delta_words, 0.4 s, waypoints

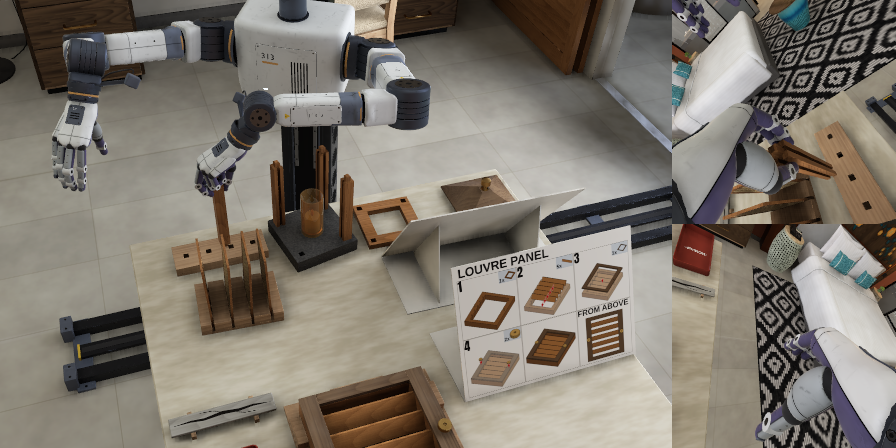R -492 994 1198, 0 100 0, -21 0 -98, 96, tips 15 -12 123, 21 106 124, 4 106 125, -13 107 122, -28 104 102. L -251 1115 1277, -1 100 -1, 93 1 36, 18, tips 16 -32 124, 23 -65 125, 7 -64 125, -10 -41 58, -22 -41 52. Base. Camera 2125, 1 69 72, 100 -2 0

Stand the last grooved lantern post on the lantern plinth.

R right 0t500500500 L right 101 up 5 away 1 tipaway 1 ccw 3 close 14t502478492i499511497m499511496r499498498l500500500 B500500500
